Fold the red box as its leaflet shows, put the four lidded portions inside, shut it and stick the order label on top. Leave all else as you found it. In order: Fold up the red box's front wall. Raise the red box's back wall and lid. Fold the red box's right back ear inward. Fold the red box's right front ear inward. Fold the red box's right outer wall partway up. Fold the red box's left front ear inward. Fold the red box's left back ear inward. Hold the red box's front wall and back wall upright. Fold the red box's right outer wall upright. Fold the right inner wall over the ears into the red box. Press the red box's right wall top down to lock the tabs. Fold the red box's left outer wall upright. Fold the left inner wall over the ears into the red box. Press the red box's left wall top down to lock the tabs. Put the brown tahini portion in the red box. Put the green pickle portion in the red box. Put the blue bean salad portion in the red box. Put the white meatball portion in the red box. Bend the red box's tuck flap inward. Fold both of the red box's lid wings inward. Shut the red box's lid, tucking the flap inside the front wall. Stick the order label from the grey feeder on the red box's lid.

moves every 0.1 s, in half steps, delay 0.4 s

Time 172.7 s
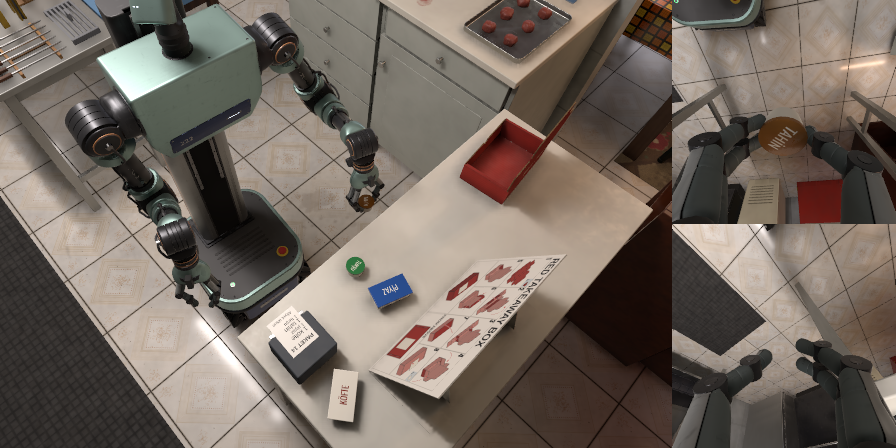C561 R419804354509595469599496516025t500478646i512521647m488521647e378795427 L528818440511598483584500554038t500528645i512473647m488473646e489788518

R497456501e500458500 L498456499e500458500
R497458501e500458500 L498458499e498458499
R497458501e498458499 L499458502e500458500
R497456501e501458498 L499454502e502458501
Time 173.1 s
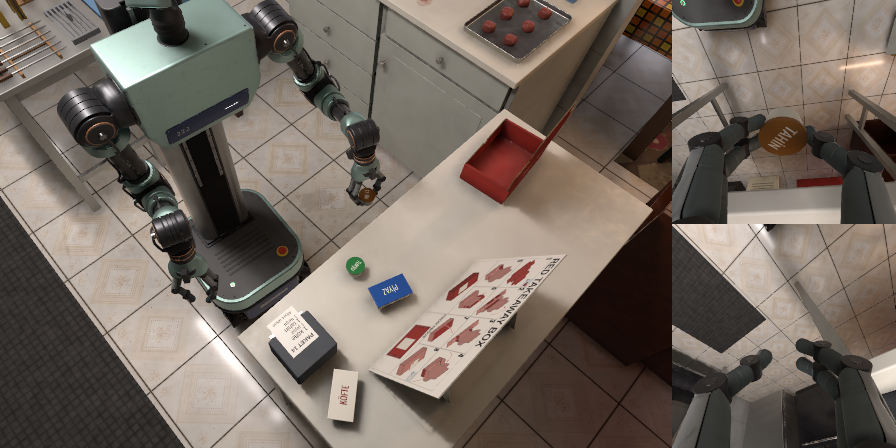C561 R419795354509595470599496516025t500478646i512521647m488521647e378786427 L528809441511598483584500554038t500528645i512473647m488473646e489779519

R499456502e500458500 L497456501e500458500
R499456502e500458500 L497454501e500458500
R499458502e500458500 L497458501e500458500
R497458501e500458500 L499458502e500458500
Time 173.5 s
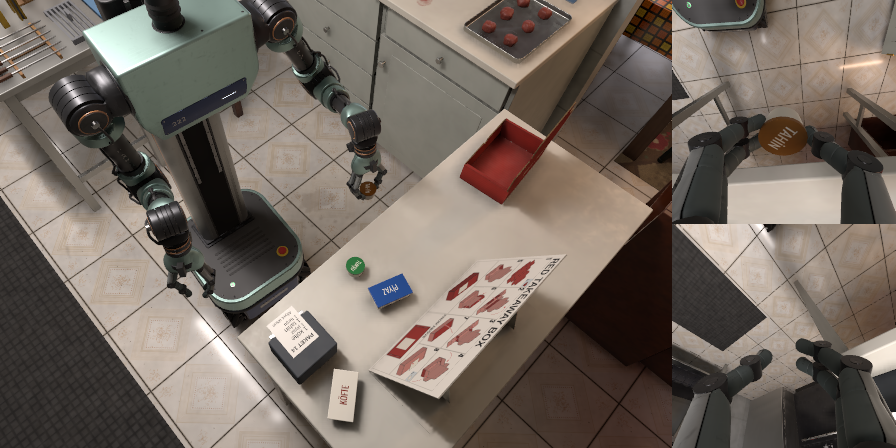C561 R419787354509595470599496516025t500478646i512521647m488521647e378777427 L528801440511598483584500554038t500528645i512473647m488473646e489770518

R497456501e500456500 L499456502e500458500
R498458499e498456499 L499456502e500456500
R497456501e500456500 L497454501e500456500
R497456501e500456500 L497456501e500458500
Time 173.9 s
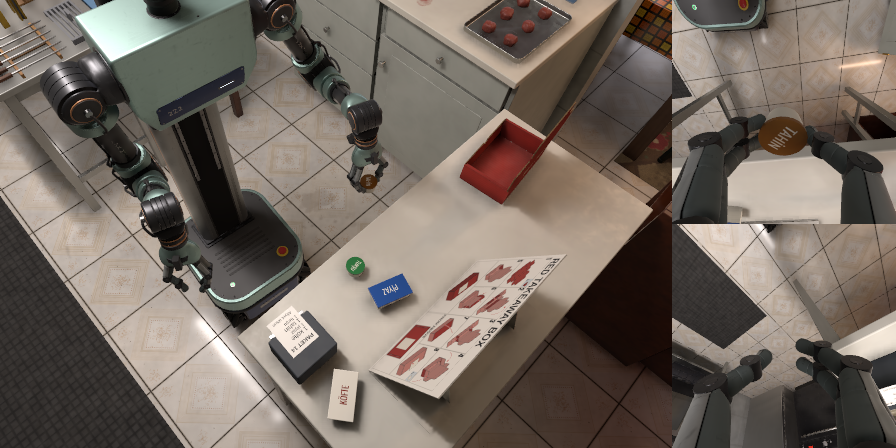C561 R419778354509595470599496516025t500478646i512521647m488521647e378768427 L528792440511598483584500554038t500528645i512473647m488473646e489761519

R499452502e501456498 L497452501e501456498
R499456502e501456498 L497454501e501456498
R499458502e500458500 L498456499e501458498
R497456501e500456500 L498456499e501458498
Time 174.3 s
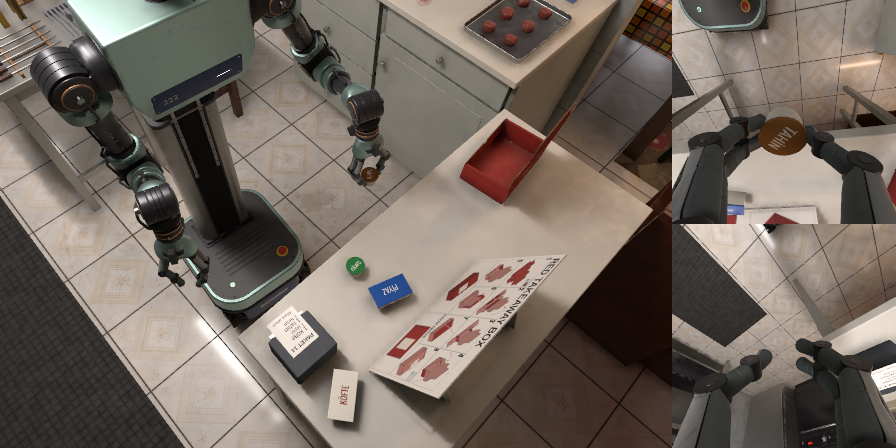C561 R419769354508595469599496516025t500478646i512521647m488521647e377759427 L528783440511598483584500554038t500528645i512473647m488473646e489752519

R497460501e497458501 L499460502e498458499
R497468501e495458504 L499466502e494460501
R497476501e495466504 L497474501e494468501
R497482501e499480502 L497482501e496482500
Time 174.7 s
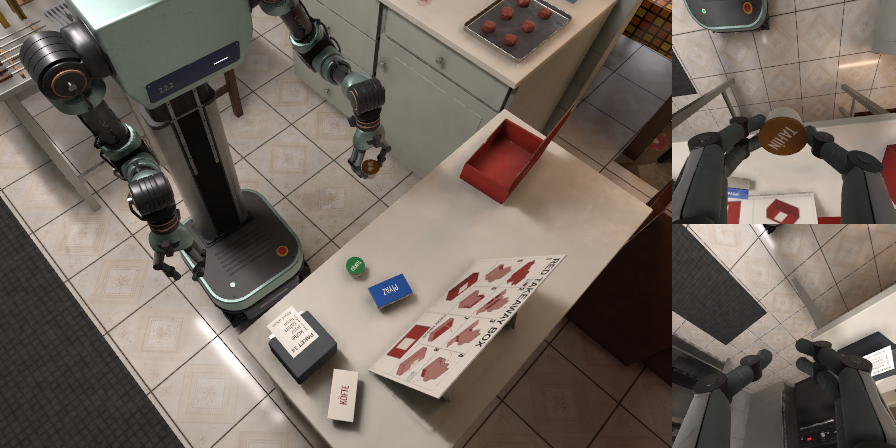C561 R419760354509595470599496516025t500478646i512521647m488521647e378750427 L528774440511598483584500554038t500528645i512473647m488473646e489743518

hold
hold
hold
B504501502
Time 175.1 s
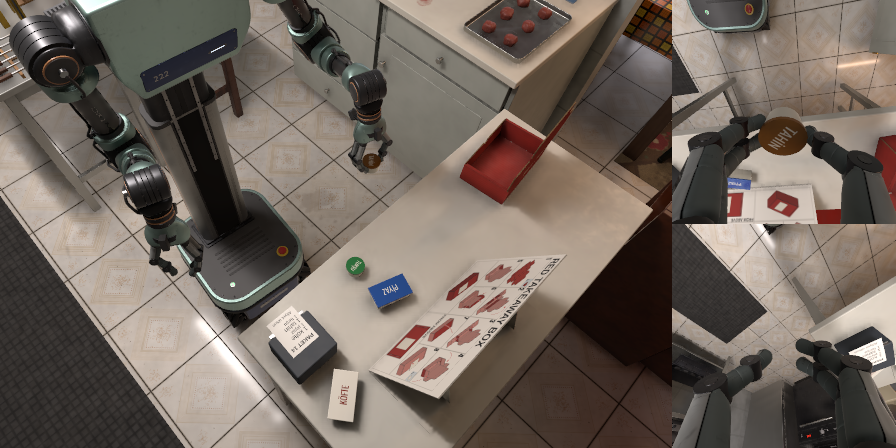C561 R419754354508595470599496516025t500478646i512521647m488521647e377742428 L528768440511598482584500554038t500528645i512473647m488473646e488735518

B513503508
R500498500 B525505516
B536508523
B547511529
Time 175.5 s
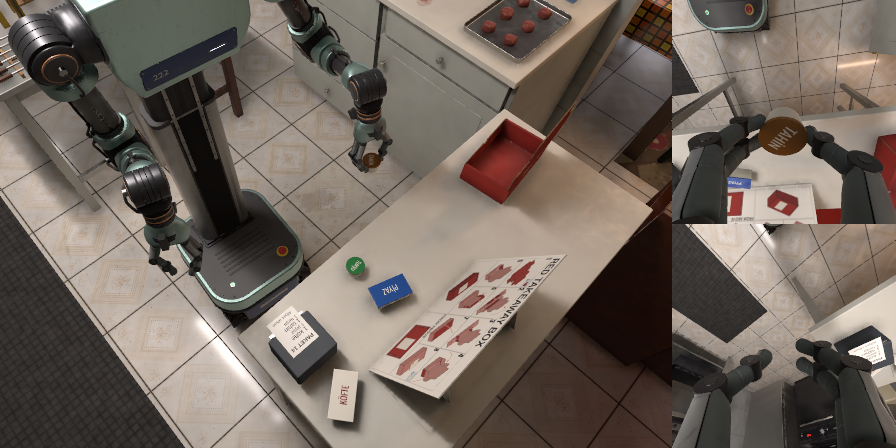C561 R419754354508595469599496516025t500478646i512521647m488521647e377741428 L528768440511598483584500554038t500528645i512473647m488473646e488734518

B556513534
B561514538
B565516541
B565516542
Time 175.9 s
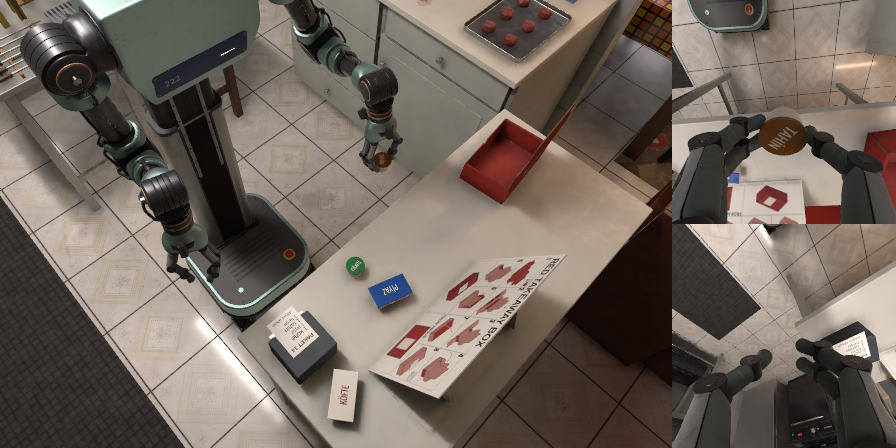C561 R433753349511595470598496521025t500478646i512521647m488521647e385741421 L538767440513598483581500558038t500528645i512473647m488473646e493734516

B564516541
B562515540
B555513535
B548511530
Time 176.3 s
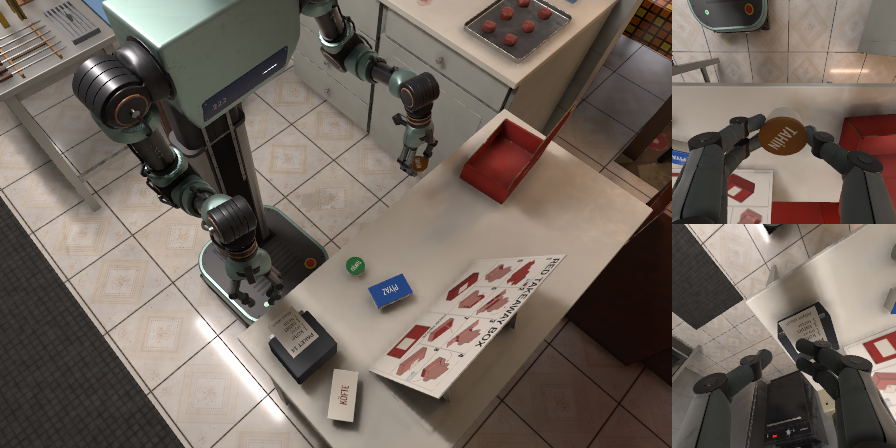C561 R468754336513595471595496531025t500478646i512521647m488521647e411741404 L562768438514598485574500567038t500528645i512473647m488473646e508734510

B538509524
B528506518
B515503510
hold
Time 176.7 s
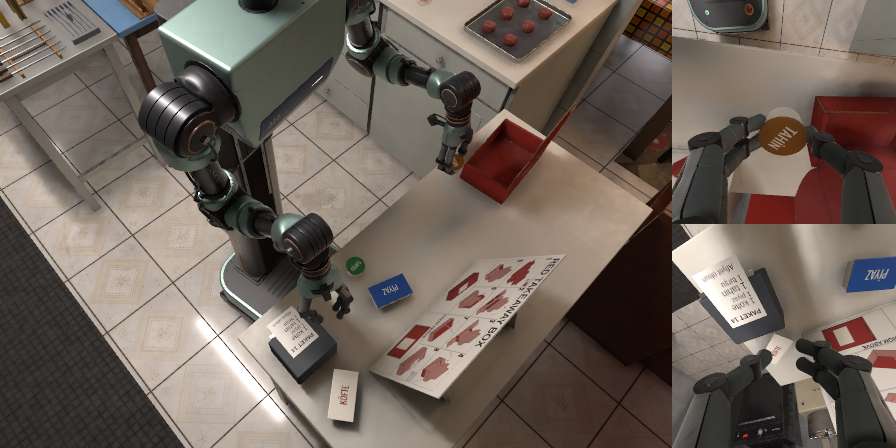C561 R504754328516595473591496542025t500478646i512521647m488521647e440741389 L586768440515598486566500575038t500528645i512473647m488473646e524734505

hold
hold
hold
hold
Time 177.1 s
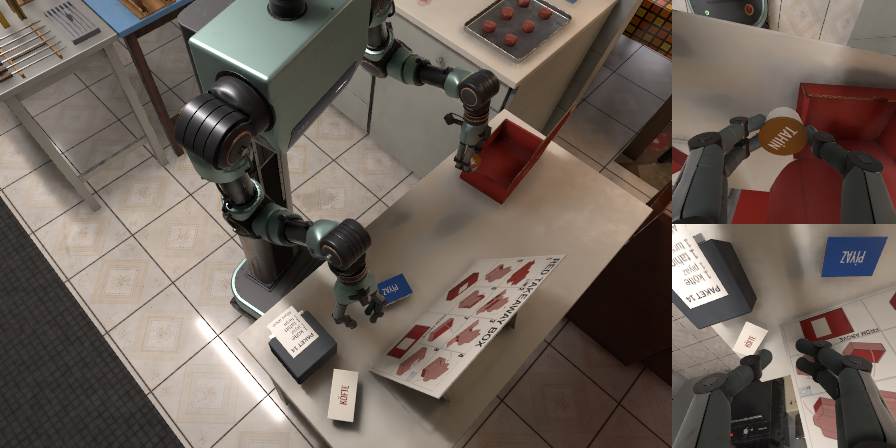C561 R518754326517595474589496546025t500478646i512521647m488521647e454741383 L595768442516598487563500578038t500528645i512473647m488473646e532734504

hold
hold
hold
hold
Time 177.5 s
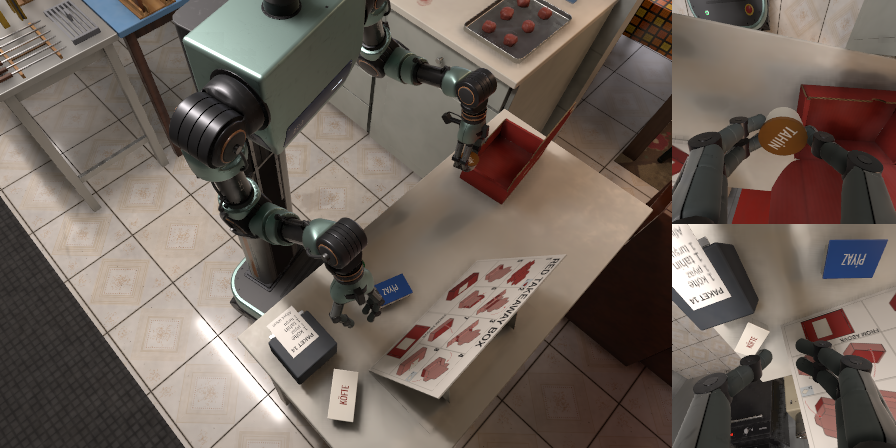C561 R517753327518595474589496546025t500478646i512521647m488521647e455741383 L594768442516598487563500578038t500528645i512473647m488473646e532734504

hold
L529498511
L561498524
L577498531
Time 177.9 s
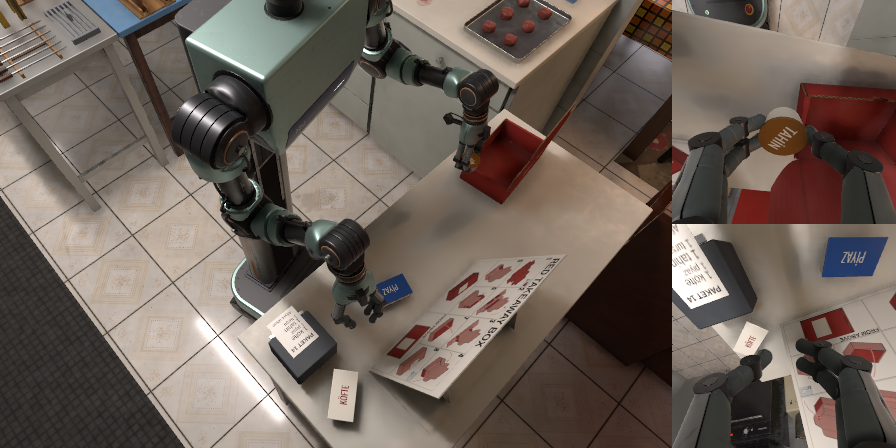C561 R518754326518595474589496546025t500478646i512521647m488521647e455741383 L595768442516598487563500578038t500528645i512473647m488473646e532734504

L575498530
L574498529
L572498528
L570502524501502498500
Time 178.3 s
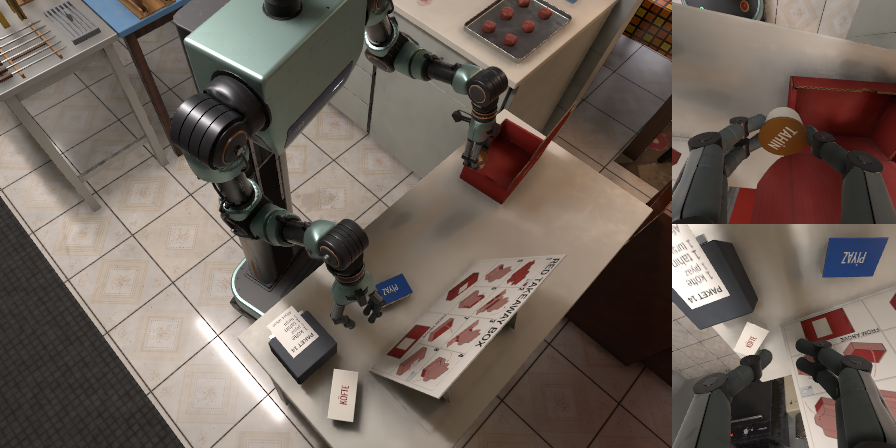C561 R517754326518595474589496546025t500478646i512521647m488521647e455741383 L602768445516598487563500578038t500528645i512473647m488473646e538731507

L567508513
L554522493
L534534476
L515544476
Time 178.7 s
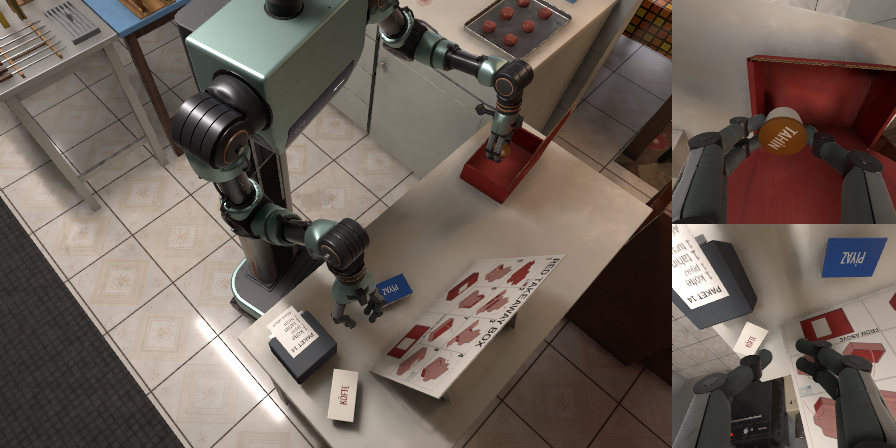C561 R517753326518595474589496546025t500478646i512521647m488521647e455741383 L618768451516598487563500578038t500528645i512473647m488473646e549725510

L505548484
L499550494
L498552499
L497554501
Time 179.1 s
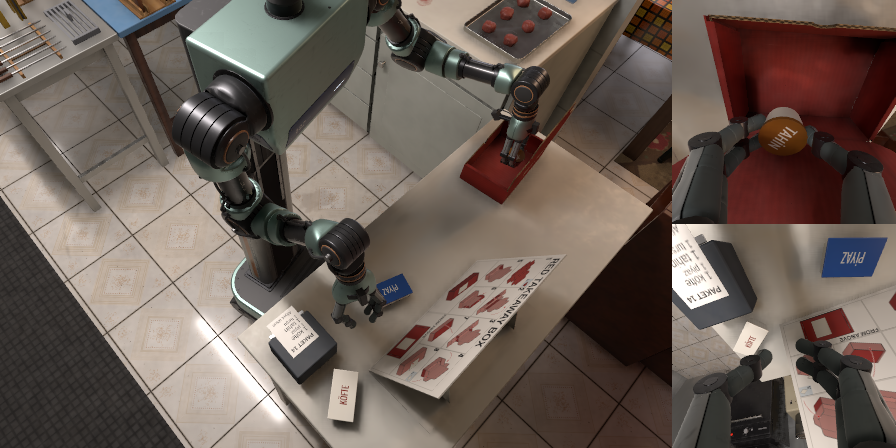C561 R518754326518595474589496546025t500478646i512521647m488521647e455741383 L629774450516598487564500577038t500528645i512473647m488473646e554727502

L497550501
L497536501
L498522499
L498514499
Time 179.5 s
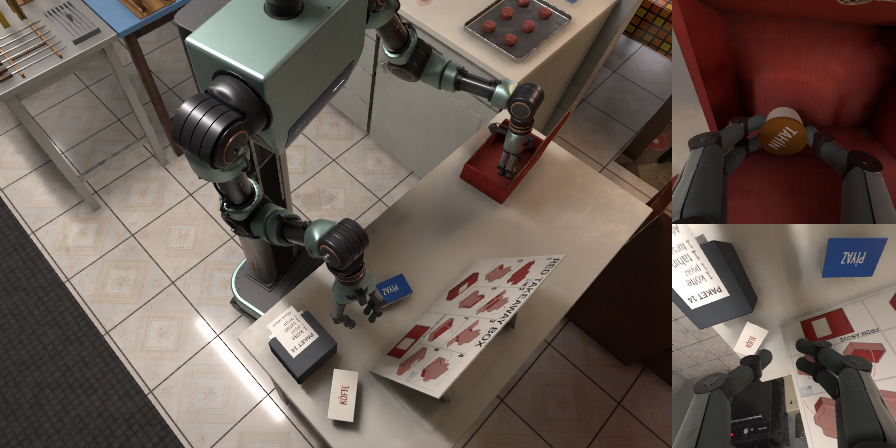C561 R517753326518595474589496546025t500478646i512521647m488521647e455741383 L629785448516598487564500577038t500528645i512473647m488473646e551730496

L497512501
hold
hold
hold
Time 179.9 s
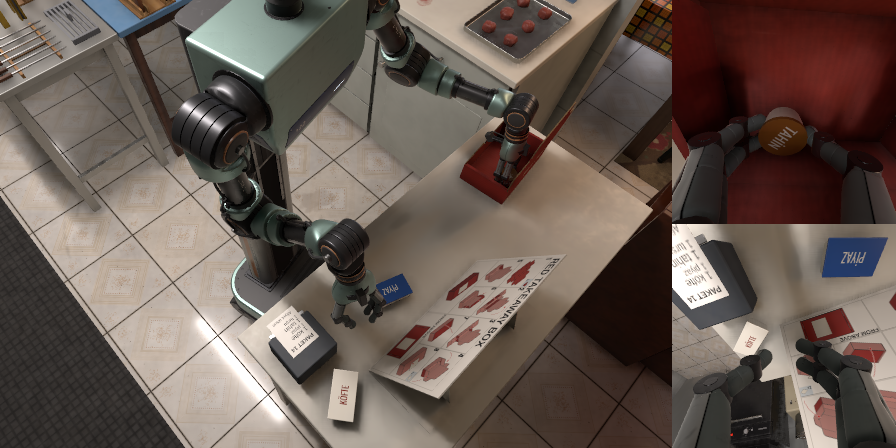C561 R518754326518595474589496546025t500478646i512521647m488521647e455741383 L629793448516598487564500577038t500528645i512473647m488473646e550732494

hold
hold
L497496498
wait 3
L497498501t500493499i500505499m500506499
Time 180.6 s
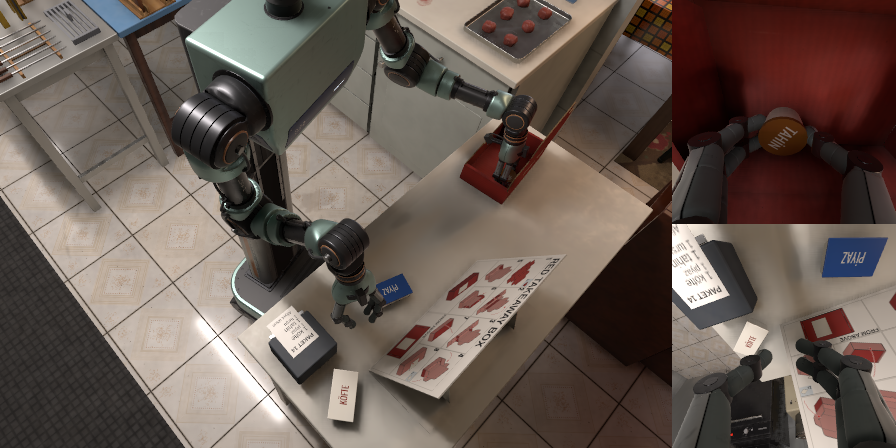C561 R517754326518595474589496546025t500478646i512521647m488521647e455741383 L629794448516598487564500577038t500528645i512473647m488473646e550732493

Lt500501500i500501500m500501500
Lt500501500i500498500m500498500
Lt500502500i500497500m500497500
Lt500503500i500496500m500496500
Lt500506500i500494500m500494500
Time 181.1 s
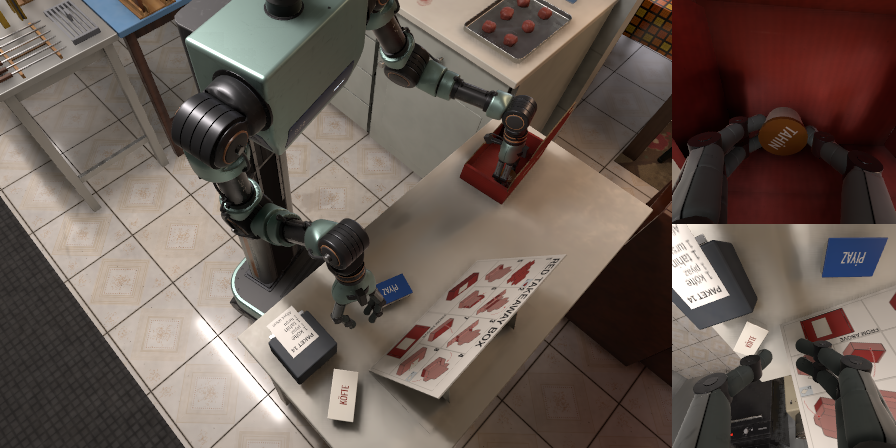C561 R517754326518595474589496546025t500478646i512521647m488521647e455741383 L629794448516598487564500577039t500529645i512473647m488473646e549732493

Lt500505500
hold
hold
hold
hold
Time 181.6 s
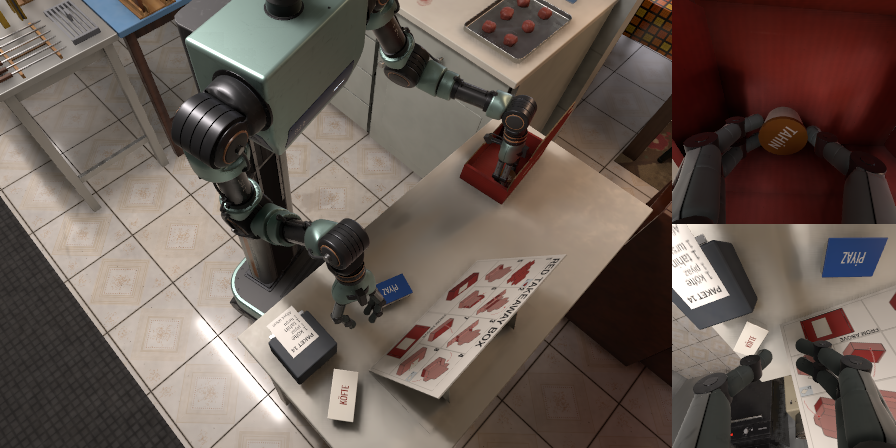C561 R517753326518595474589496546025t500478646i512521647m488521647e455741383 L629794448516598487564500577047t500533646i512468647m488469647e549732493

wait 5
L497494501492500505500
L497492501482500514500
L500490504472500523500
L500490504470500526500
L501488503470500526500
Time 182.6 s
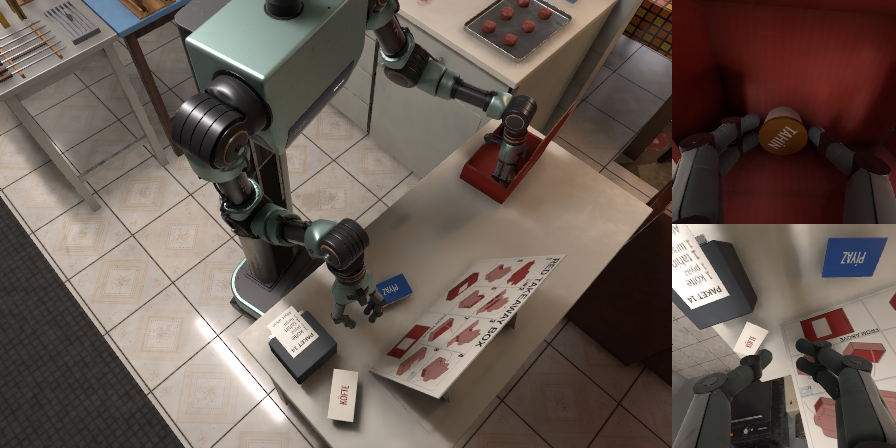C561 R517754326518595474589496546025t500478646i512521647m488521647e455741383 L629794448516598487564500577053t500536646i512465647m488466646e549732493

L499488502471500524500
L499490502469500523500t500497500i500502500m500502500
L499492502468500525500t500493499i500506499m500505499
L497494498472500523500t500495500i500505500m500505500
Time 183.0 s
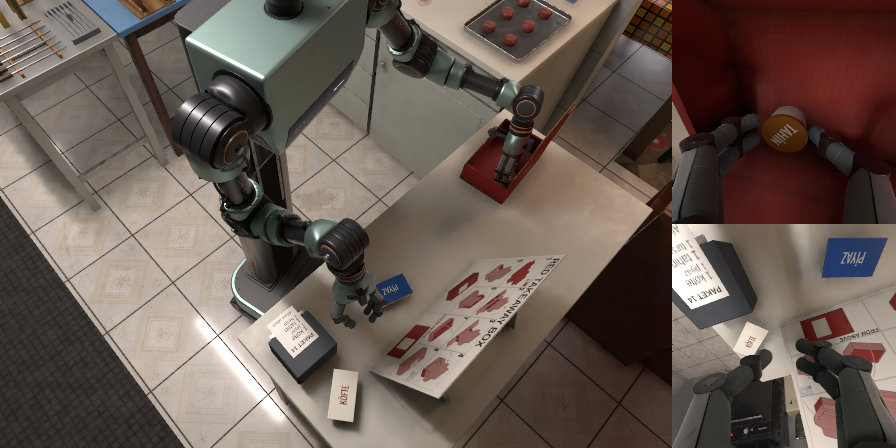C561 R518753326518595474589496546025t500478646i512521647m488521647e455741383 L629793448500595468562525575053t500536646i512465647m488465646e555728497

L490496489478500520500t500498500i500502500m500501500
L483498482485500512500t500494499i500505499m500505500
L479500477491500506500t500488497i500509498m500509498
L480488483499500502500t500500501i500501500m500501500
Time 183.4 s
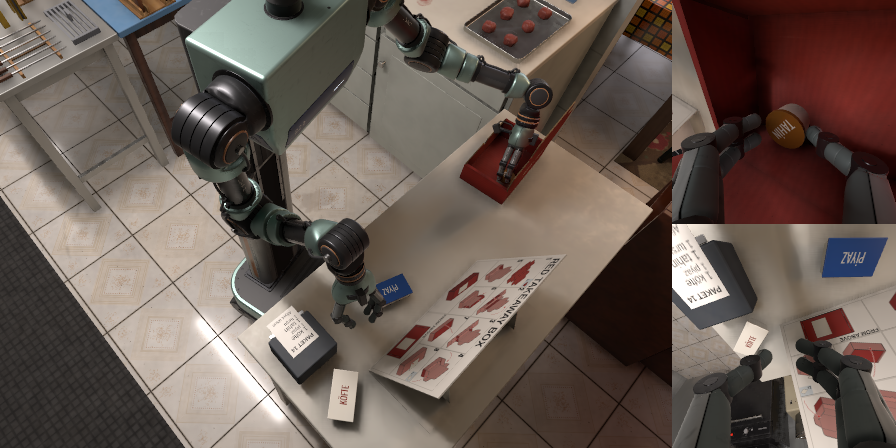C561 R517753326518595474589496546025t500478646i512521647m488521647e455741383 L629791448485584448555551566046t500532645i512468646m488468646e561724497

L487464494506500494500t500504501m500498501
L494446506515500488500t500513501i500489501m500489501
L493442507519500484500t500512500i500489500m500489500
L490442505522500483500i500491500m500492500
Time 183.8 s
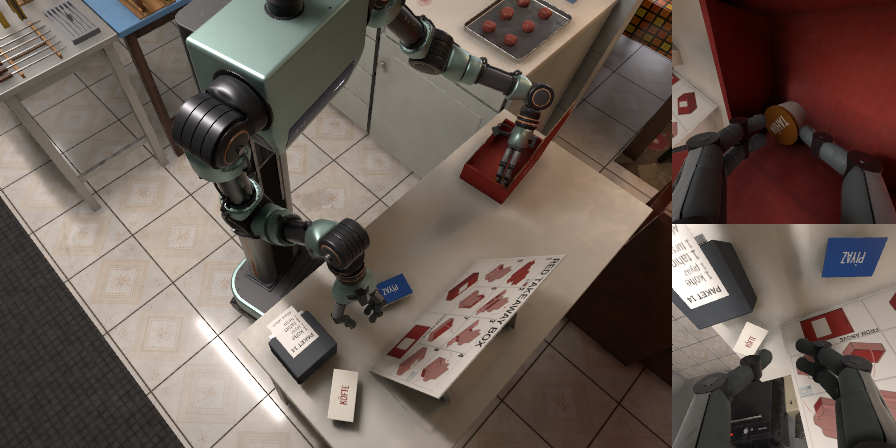C561 R518754326518595474589496546025t500478646i512521647m488521647e455741383 L626791444478578441550561561032t500524644i512475645m488475645e564723495

L488444504523500481500
L488442504524500480500
L488442504523500479500m500499500
L490454505518500483500
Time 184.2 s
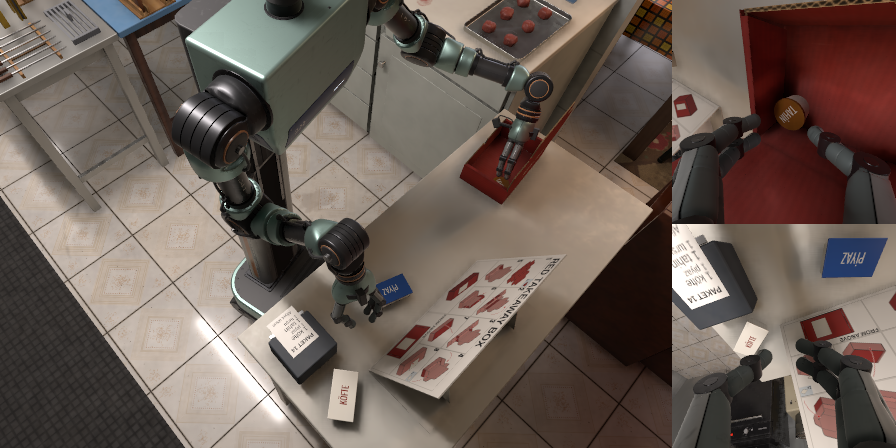C561 R517753327518595474589496546025t500478646i512521647m488521647e455741383 L625781445485585450555549567054t500537645i512465646m488465646e559723502

hold
L497494501
hold
hold
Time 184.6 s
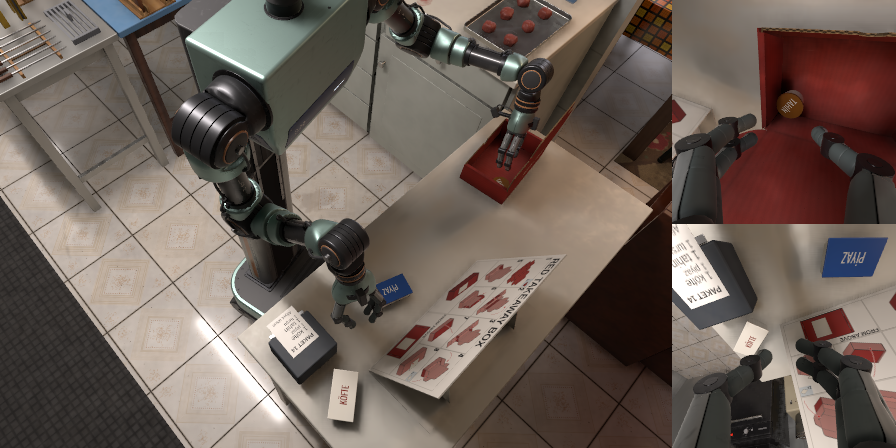C561 R517754326518595474589496546025t500478646i512521647m488521647e455741383 L623770446499594465561529574060t500539645i512462646m488463646e557722509

hold
L472496488502516497500t500504500i500496500m500495500
L448496474504530493500t500506500i500494500m500494500
L435496469506534490500
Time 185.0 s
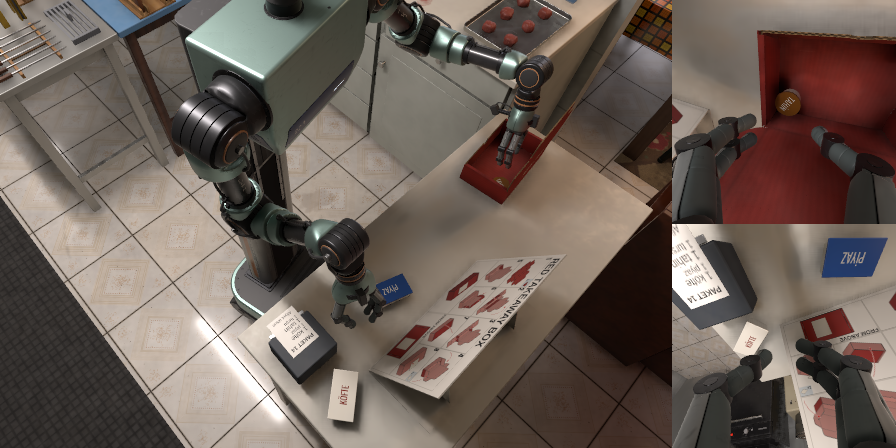C561 R518753326518595474589496546025t500478646i512521647m488521647e455741383 L623769447500594467561526575060t500539645i512462646m488462646e556721510

L436494467505534489500
L436494467504536490500
L437496468505534492500
L437496468505534492500
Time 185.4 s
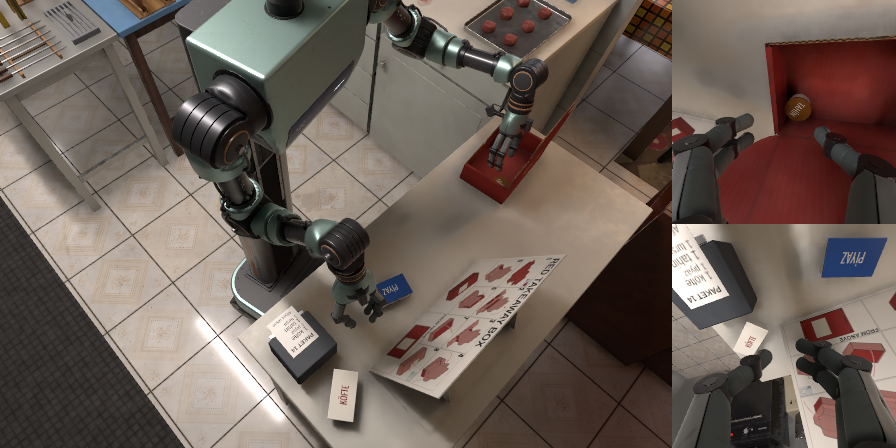C561 R518753326518595474589496546025t500478646i512521647m488521647e455741383 L616768444499595469572523566068t500543645i512458646m488458646e554723509

L437496468504536490500
L436496470504536490500
L435496469505534492500
L435496469505534492500
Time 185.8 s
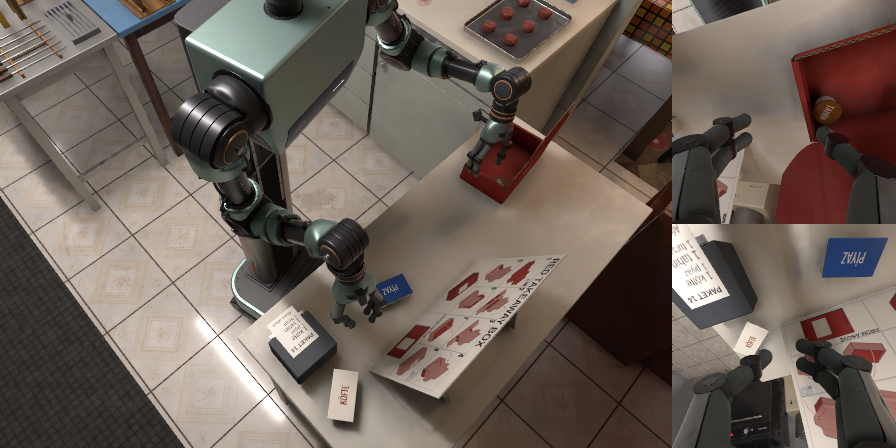C561 R517753326518595474589496546025t500478646i512521647m488521647e455741383 L604768437499596472587514547071t500545645i512457646m488457646e547729505

L437496468505534492500
L436496467504536490500
L439496469505534492500
L461496483504520493500
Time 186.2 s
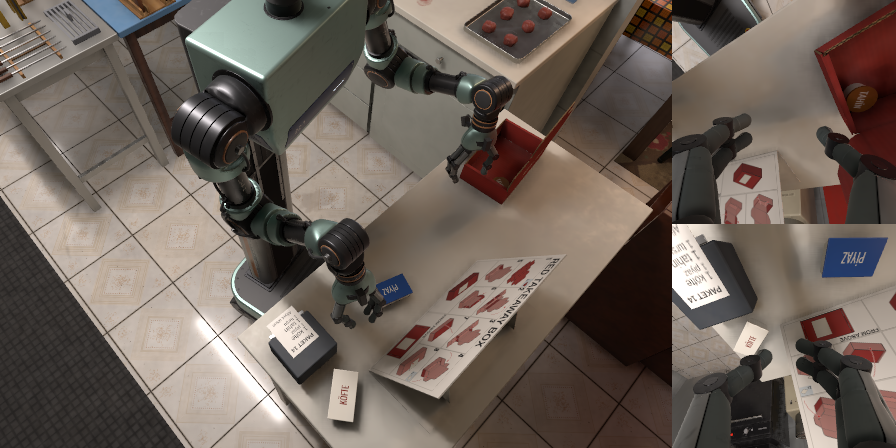C561 R517753326518595474589496546025t500478646i512521647m488521647e455741383 L591767431499597476597507524071t500545645i512456646m488457646e537736496

L484498495
L497500501500502500500
L501500503
hold
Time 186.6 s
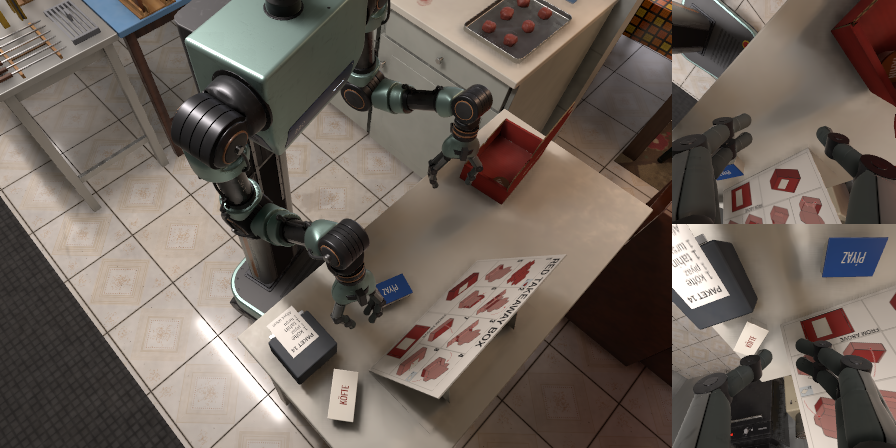C561 R517754326518595474589496546025t500478646i512521647m488521647e455741383 L579767424499598479600501500071t500545645i512456646m488457646e521741481

B500499499
B496495491
B488486477
B479476461
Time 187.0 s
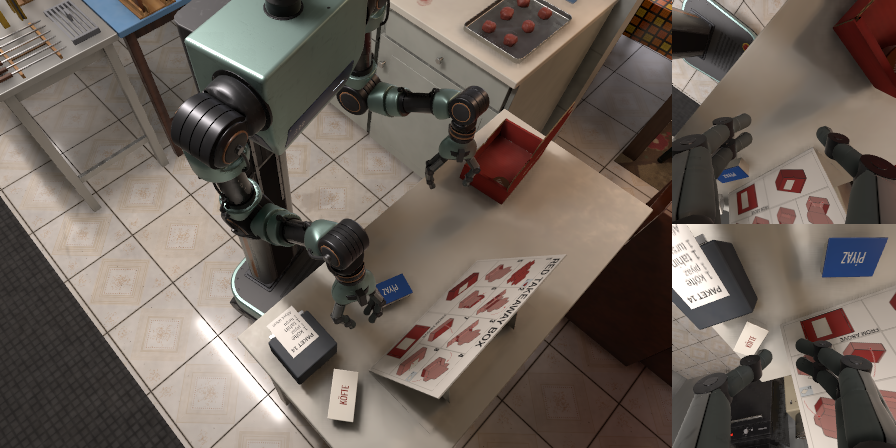C561 R518754326518595474589496546025t500478646i512521647m488521647e455741383 L578767424500598479600500499071t500545645i512456646m488457646e519742478

B471467447
B466461436
B462458429
B462458428
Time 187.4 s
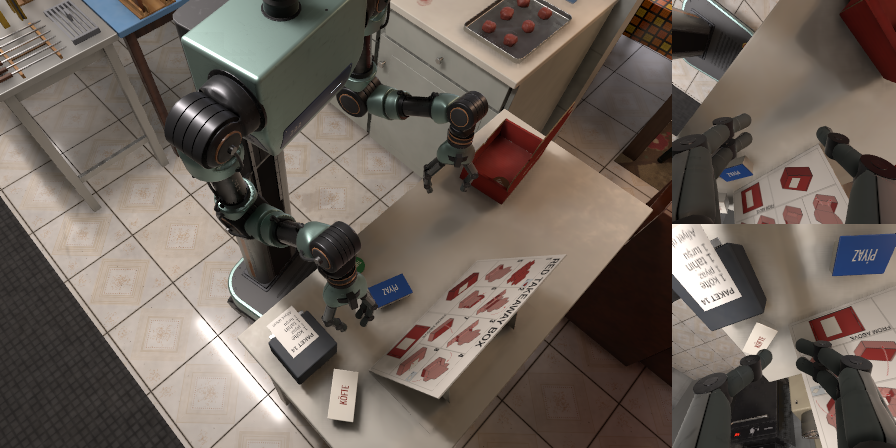C561 R510754324516595473591497542025t500478646i512521647m488521647e450741383 L575768419498598479600501495071t500545645i512456646m488457646e517742476

L505500503 B463459430
B468464439
B473470449
B481479464
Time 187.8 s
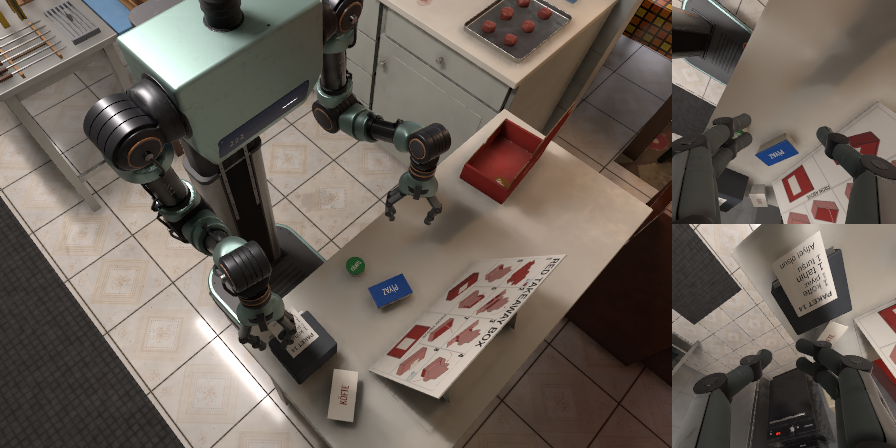C561 R465754312511595471597496524025t500478646i512521647m488521647e422741382 L547767394495598480597500476071t500545645i512456646m488457646e504742462

B490489480
hold
hold
hold
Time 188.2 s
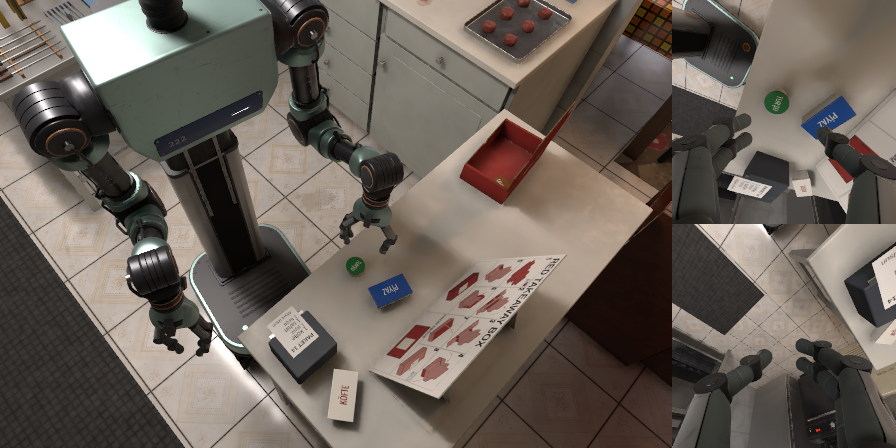C561 R426754310507595469600496508025t500478646i512521647m488521647e393741386 L520767377492598481592500460071t500545645i512456646m488457646e489742450

hold
hold
hold
hold
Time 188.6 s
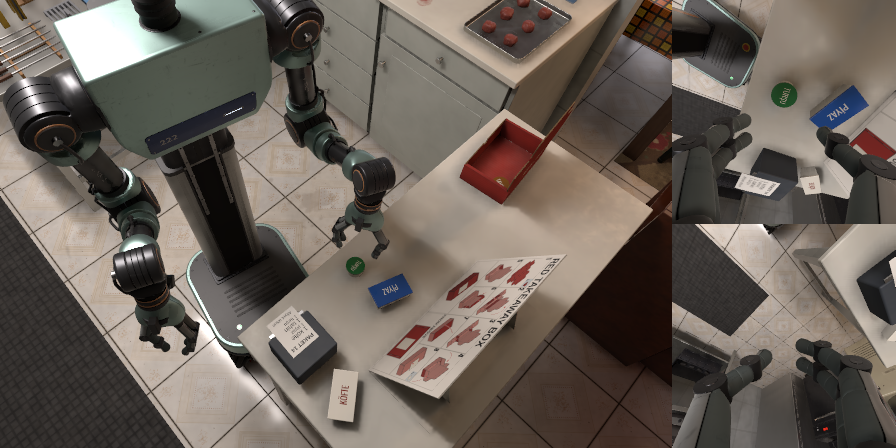C561 R423753311505595469600496506025t500478646i512521647m488521647e389741388 L518767376491598481591500458071t500545645i512456646m488457646e486742449

hold
hold
hold
L496524502
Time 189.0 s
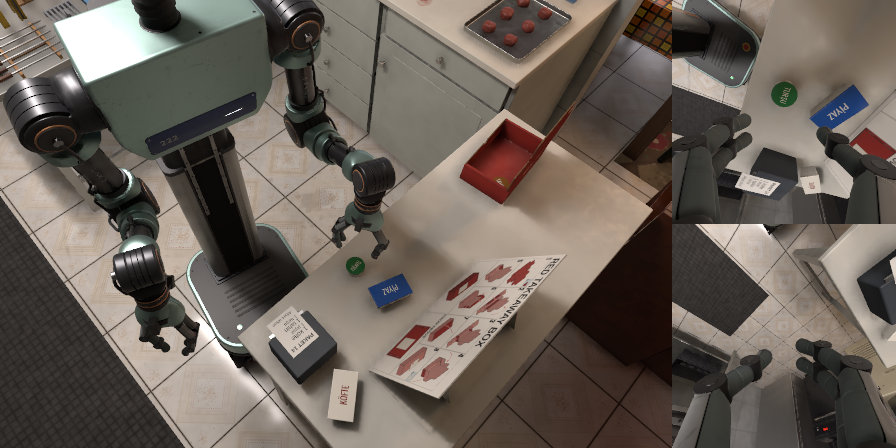C561 R422753311506595469600496506025t500478646i512521647m488521647e388741388 L517767375491598481591500458071t500545645i512456646m488457646e486742449

L496550502
L498564503
L498558503
L498538503
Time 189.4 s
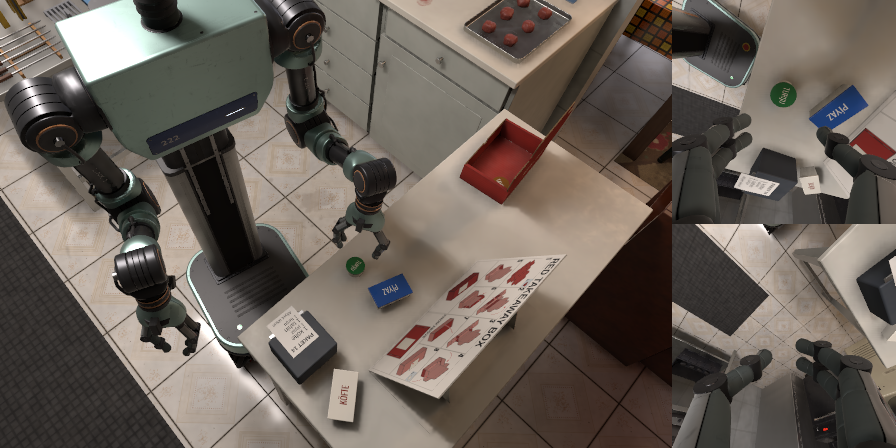C561 R423754311505595469600496506025t500478646i512521647m488521647e388741388 L518767375491598481591500458071t500545645i512456646m488457646e486742449

L499512502
hold
L499498502
hold
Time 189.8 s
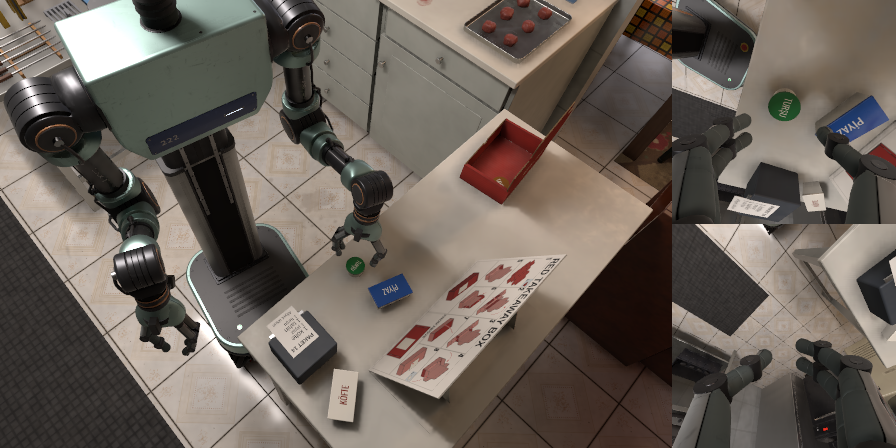C561 R423754311505595469600496506025t500478646i512521647m488521647e388741388 L517780376491598481591501458071t500545645i512456646m488457646e483741452

hold
hold
L501500503
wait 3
L499516502
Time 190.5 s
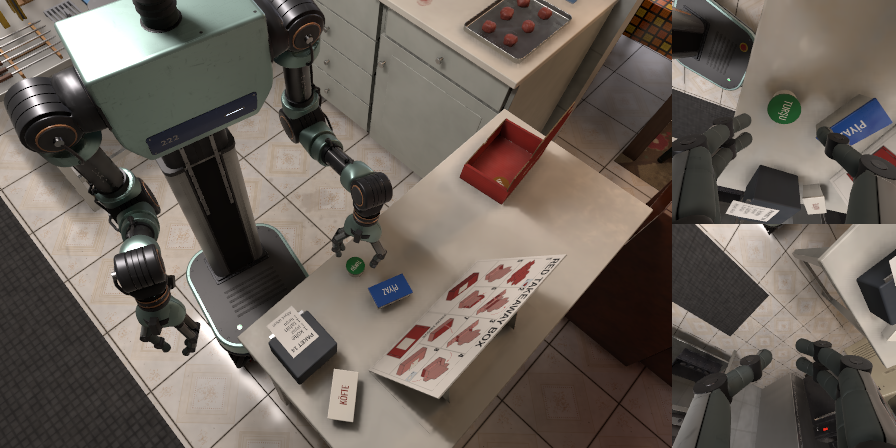C561 R423754311505595469600496506025t500478646i512521647m488521647e388741388 L518780376491598481591500458071t500545645i512456646m488457646e482741452

L498532503
L498534503
L499526502
L499528502
